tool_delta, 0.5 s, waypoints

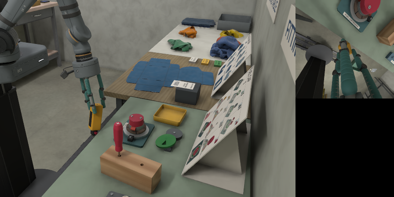R -197 549 942, 18 97 -15, 85 -23 -47, 50. Base. Camera 646, 1 47 88, 100 -3 0

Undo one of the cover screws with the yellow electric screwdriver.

R498508500499500500491 B500500500
